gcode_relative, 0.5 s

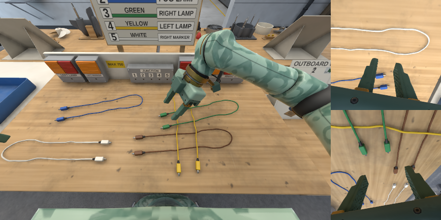R 435 -20 110, -16 47 -87, -95 -32 0, 66. L 323 470 126, 15 -3 -99, 20 98 0, 29. Base. Head 0 53. Camera 191 0 428, 60 0 -80, 0 -100 0

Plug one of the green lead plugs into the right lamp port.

T1 G91 G1 X40.4 Y-0.6 Z-47.6 A-0.5 B0.3 C-0.4 S30.3
